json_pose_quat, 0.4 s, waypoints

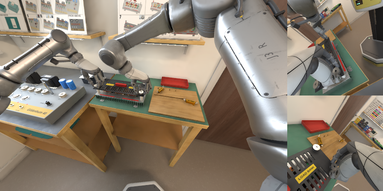R 549 -24 97, 0 0 -100, -1 -100 0, 21, tips 16 33 135, 26 69 136, 7 71 136, -11 44 71. L 634 239 96, 1 -1 -100, 28 96 0, 21, tips 16 -33 134, 26 -70 136, 6 -70 136, -11 -44 71. Base. Head -5 41. Camera 141 -5 421, 75 -6 -65, -8 -100 0
{"right": {"position": [0.549, -0.024, 0.097], "rotation": [0.001, 1.000, -0.007, 0.002], "gripper": 0.021, "thumb": [0.016, 0.033, 0.135], "index": [0.026, 0.069, 0.136], "middle": [0.007, 0.071, 0.136], "ring": [-0.011, 0.044, 0.071]}, "left": {"position": [0.634, 0.239, 0.096], "rotation": [0.003, 0.142, 0.990, -0.003], "gripper": 0.021, "thumb": [0.016, -0.033, 0.134], "index": [0.026, -0.070, 0.136], "middle": [0.006, -0.070, 0.136], "ring": [-0.011, -0.044, 0.071]}, "base": [0.000, 0.000, 0.000], "head": [-0.082, 0.708]}

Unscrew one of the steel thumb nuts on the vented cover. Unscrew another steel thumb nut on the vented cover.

{"right": {"position": [0.547, -0.024, 0.097], "rotation": [0.001, 1.000, -0.024, 0.002], "gripper": 0.004, "thumb": [0.017, 0.044, 0.132], "index": [0.025, 0.062, 0.134], "middle": [0.007, 0.065, 0.134], "ring": [-0.011, 0.044, 0.069]}, "left": {"position": [0.632, 0.239, 0.097], "rotation": [-0.001, 0.166, 0.986, -0.003], "gripper": 0.003, "thumb": [0.017, -0.048, 0.130], "index": [0.025, -0.062, 0.133], "middle": [0.006, -0.062, 0.133], "ring": [-0.011, -0.044, 0.068]}}
